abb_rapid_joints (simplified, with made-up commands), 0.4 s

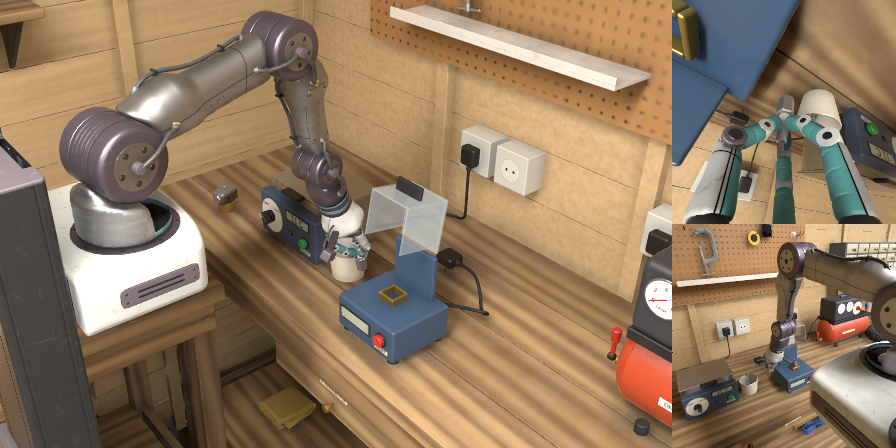R joints -8 69 101 -16 -85, 512 66 117, 43 6 -90, -6 100 4, 6, tips 0 -10 123, 7 4 123, -10 6 123. Torso joints 872. Camera -270 -896 899, 52 69 -51, 79 -61 -1
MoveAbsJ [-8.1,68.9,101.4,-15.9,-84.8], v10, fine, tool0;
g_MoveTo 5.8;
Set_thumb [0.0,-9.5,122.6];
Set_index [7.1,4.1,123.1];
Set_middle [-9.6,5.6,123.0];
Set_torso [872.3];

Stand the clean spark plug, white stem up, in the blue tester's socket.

MoveAbsJ [-3.1,61.8,130.5,-44.8,-77.0], v300, fine, tool0;
g_MoveTo 0.0;
Set_thumb [0.0,2.0,116.1];
Set_index [-8.9,-4.9,112.1];
Set_middle [6.9,-4.4,111.5];
